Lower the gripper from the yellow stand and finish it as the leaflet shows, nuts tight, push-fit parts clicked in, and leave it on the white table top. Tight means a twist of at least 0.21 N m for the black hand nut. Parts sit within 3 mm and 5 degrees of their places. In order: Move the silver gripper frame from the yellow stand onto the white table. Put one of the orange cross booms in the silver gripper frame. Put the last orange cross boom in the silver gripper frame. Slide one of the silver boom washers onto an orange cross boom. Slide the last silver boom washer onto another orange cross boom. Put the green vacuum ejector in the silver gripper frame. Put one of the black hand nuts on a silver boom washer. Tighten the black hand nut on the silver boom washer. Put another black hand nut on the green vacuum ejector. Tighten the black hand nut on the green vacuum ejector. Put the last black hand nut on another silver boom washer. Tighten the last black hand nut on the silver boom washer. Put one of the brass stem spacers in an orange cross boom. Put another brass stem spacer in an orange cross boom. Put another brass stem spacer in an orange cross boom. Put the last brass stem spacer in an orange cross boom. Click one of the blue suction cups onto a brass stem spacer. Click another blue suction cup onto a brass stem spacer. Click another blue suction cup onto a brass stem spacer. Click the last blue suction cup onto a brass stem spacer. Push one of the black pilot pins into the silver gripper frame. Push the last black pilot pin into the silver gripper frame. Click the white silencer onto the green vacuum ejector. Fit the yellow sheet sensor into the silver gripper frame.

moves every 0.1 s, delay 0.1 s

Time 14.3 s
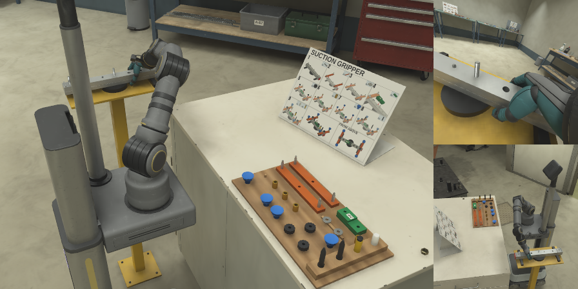C535 R420703651455588487465496594035t513515604i518564605m504561605e470648559

Ri500501500m500496500
Rm499496500
Rm499496500
Rm500496500
Rm500496500
Rm500496500
Rt501514498i500491499m500497499
Rt502528492i499482496m500493497
Rt504538485i499476493m500488495
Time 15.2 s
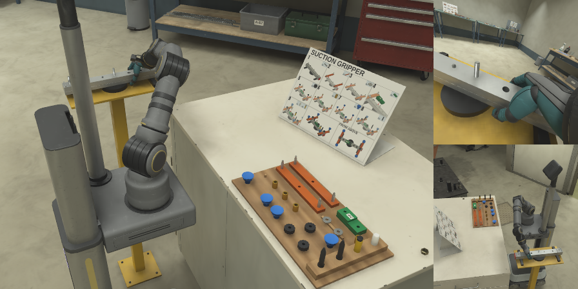C535 R420703651455588487465497594028t513518604i518562605m504554604e470648559

Rt504535485
Rt505534485i500476492m500490497
Ri500476492
Rt506533485m500491498
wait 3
R502497499499501503500
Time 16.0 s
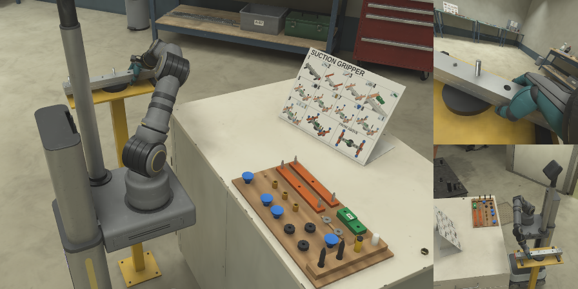C535 R420704651455588486465497594021t511522603i516560604m504551602e470648559

R502496499498501505500
R503493500496502509500
R503490500494502511500
R503486500494502512500
R503483500495502512500
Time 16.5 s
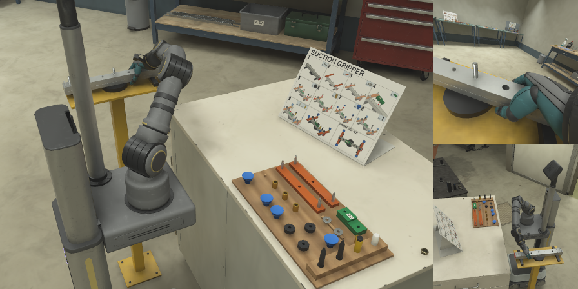C535 R420702651445582482467499594021t509522603i516560605m503550603e473650560

R503479500496502510500t509534485m500493498
R504473501497502508500
R503473501t510535484m500495499
R502476500499502505500
Rt508535484m501493496
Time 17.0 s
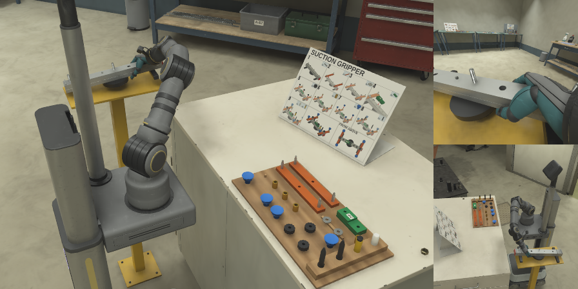C535 R420695652439577480469500595021t509521603i514561605m503549604e473650560

hold
R502493499498500505500
hold
hold
hold
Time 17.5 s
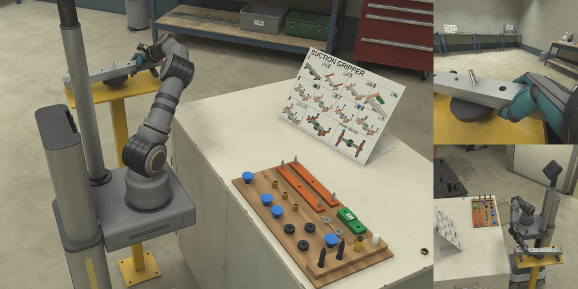C535 R420694652438576479469500595021t506521603i514561605m503549602e473650560

R507492496498502506500
R514490494497504508500
R525488492497508510500
R533488493497512510500
R541490496498517508500
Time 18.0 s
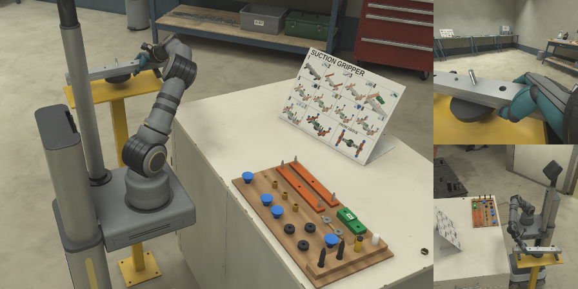C535 R426692650432571483477500597021t506521603i514561605m503549602e477648555

R545492500498520506500
R548495503499522505500
R548495504499522504500
R549495503499523504500
R549495503499523503500
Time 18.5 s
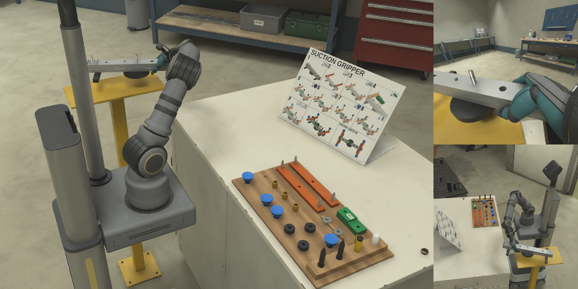C535 R446691652428569505508501600021t506521603i514561605m503549602e479643546

R548495503500523503500
R548495503500523503500
R547495504501523503500
R548495503501523503500
R547495504501523503500
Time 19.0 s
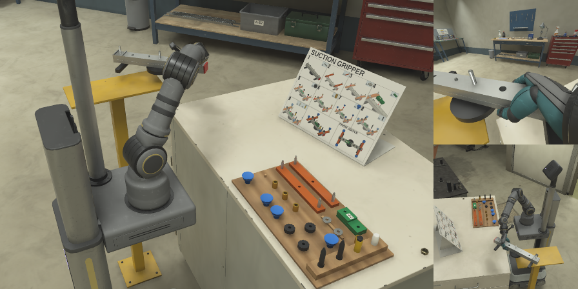C535 R466692655434570529542501591021t506521603i514561605m503549602e477639542

R547494504501523503500
R546494504501523503500
R546495503502523503500
R547497501502523502500
R548501498502523502500
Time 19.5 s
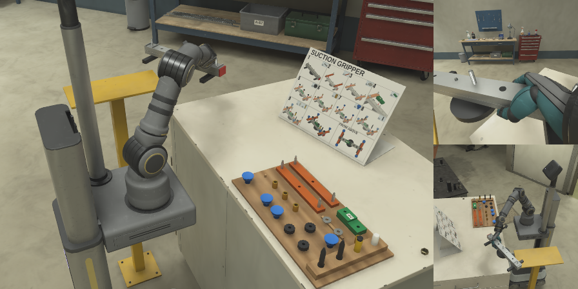C535 R486692658448570549570502571021t506521603i514561605m503549602e473638542

R548508493502522502500
R547514486503521502500
R542522478503517501500
R536528472503513501500
R529533468502509501500
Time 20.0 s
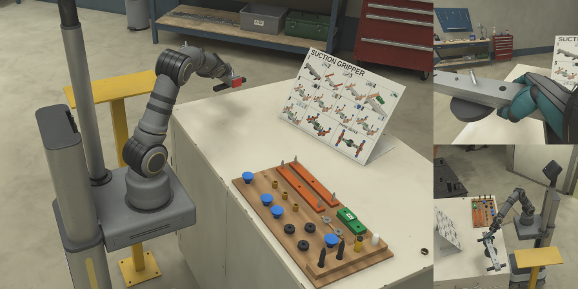C535 R506702653464570562587502549021t506521603i514561605m503549602e474638542

R524535466502506502500
R521535465503505502500
R519535465503504502500
R518533464505503502500
R515532464505503502500
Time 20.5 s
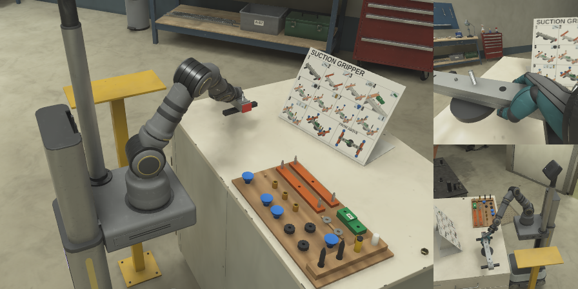C535 R516720638469570564591502541021t506521603i514561605m503549602e489644533

R509526465
R502520466504502502500
R494515465504502502500
R489511465
R486508464
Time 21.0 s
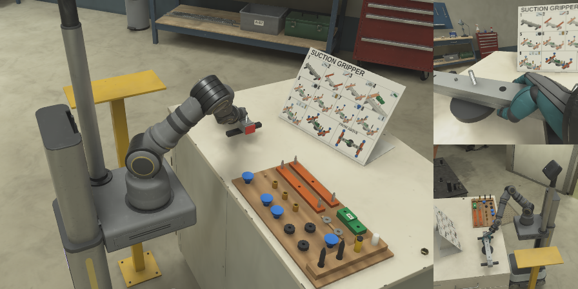C535 R517731624472569566593501538021t505521603i514561605m503549602e498649521

R484506464503501502500
R483505464
R483505466
R486505474500500501500
R491506483496500500500
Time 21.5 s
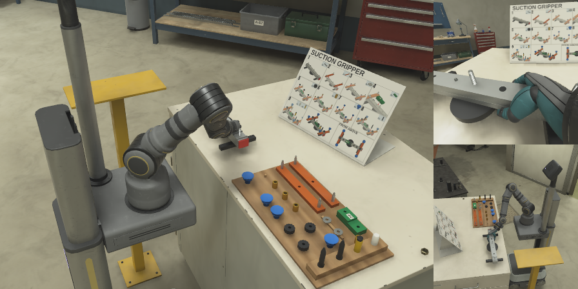C535 R511735609473570566593501536021t505521603i514561605m503549602e497649511

R495506492492500498500
R497507497490500497500
R499505500490500496500
R499505500490499496500
R499503501492500497500
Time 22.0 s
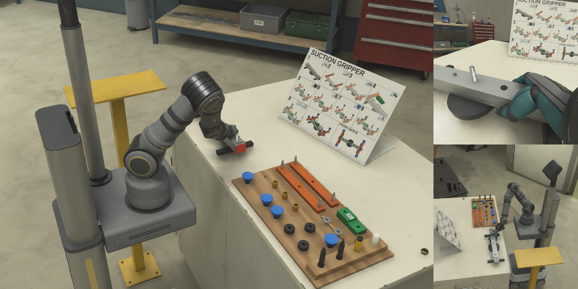C535 R510740608477580555593502536018t508523603i515559604m503548602e491643520

R499503501494500497500
R500501500496500498500t507532486i501479493m501494498
hold
hold
hold
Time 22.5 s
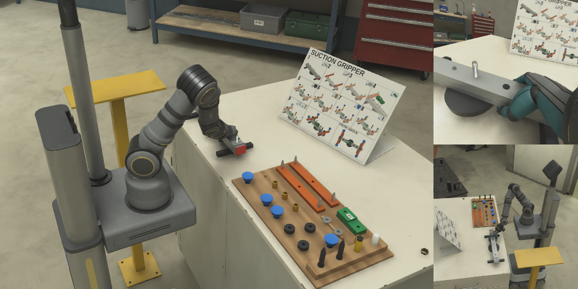C535 R510741608478584550593502536014t509525602i516556604m504547601e489641524

R499500500499500498500t505524491i501486496m500496499
Rt502508498i500495499m500499500
Rt500499500i499500500m500501500
Ri499501500m500502501
Rt500499500i500501500m500503501
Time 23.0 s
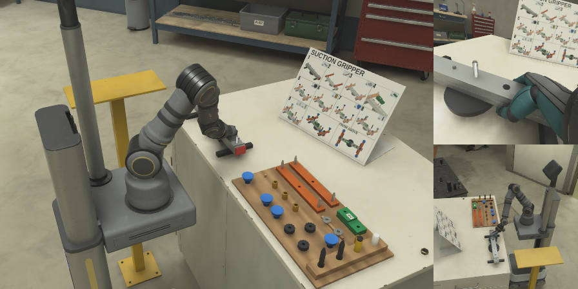C535 R510741608479584549593502536018t509522602i516559604m504548601e488641525

Rt500498500i500501500m500503501
Rt500494501i501505500m500509502
Rt502486502i501513501m500520504
Rt504480501i502519500m500524504
Rt504486501i502514500m500528503
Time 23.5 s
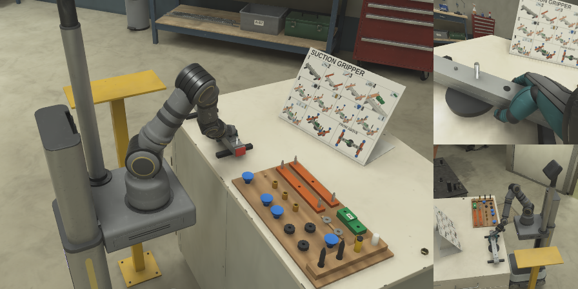C535 R510741608480585549593501536045t511509604i517573605m504562603e488641525

Rt502495500i501503500m499526501
Ri500496500m499521500
Rt500502500i500495500
Rm498506500
R501502499m497501501
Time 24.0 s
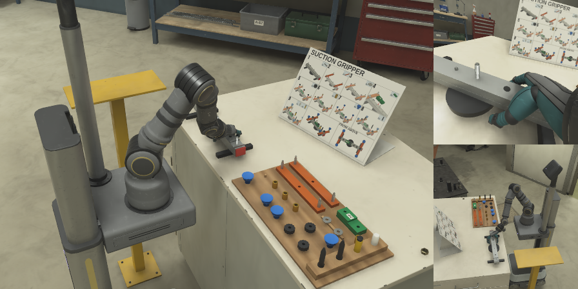C535 R510741608481585550593500536062t513505604i518574605m505586604e488641525

Rm497497501
Rm497495502
Rm497493502
R500501499m497491502
R500494499m497489501
R499486499498500501500m497488501
R500481499494500499500m499490500
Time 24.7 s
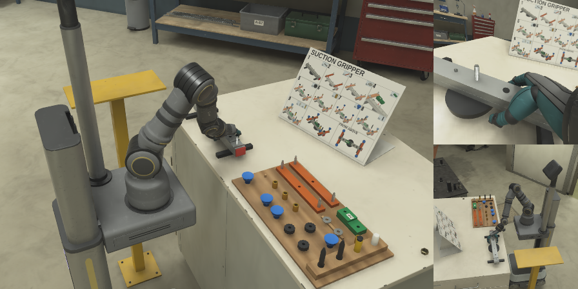C535 R510739608480585549593500536057t513505604i518574605m502575606e485639525

R500480499490499496500m501497499
R500483501487499495500m502501499
R501485502486498494500
R501485503486498493500
R500485504485498492500
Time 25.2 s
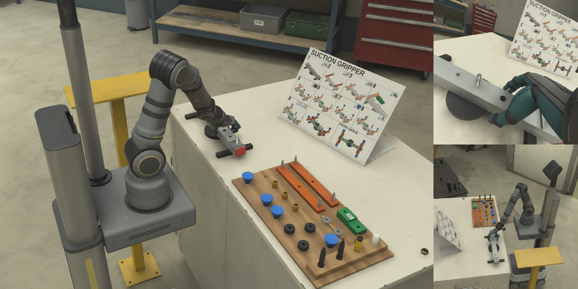C535 R510732608487594533592500538056t513505604i518574605m503573605e468633532

R498486503482498492500
R498488502480497493500
R497489501480497493500
R498491500483497494500
R498493500487498495500
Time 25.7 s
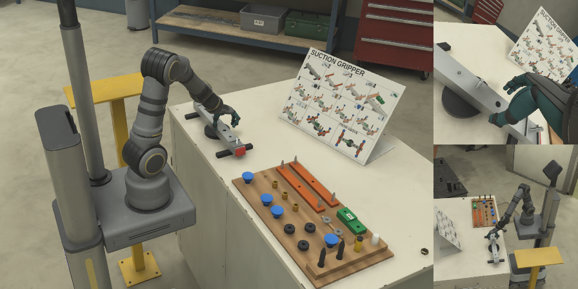C535 R510727608497600507591499542056t513505604i518574605m504574605e465633534

R500496500492499497500
hold
R501499500
hold
hold
Ri500501500
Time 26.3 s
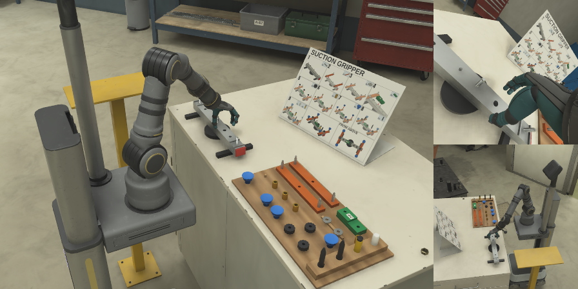C535 R510726608500600500591500542056t513505604i518574605m504574605e465633535

Rt500496501i500504501m500503501
Rt500491501i501509501m501508501
Rt500487499i502512499m501513500
Rt500489498m502512499
Ri501506498m501508499
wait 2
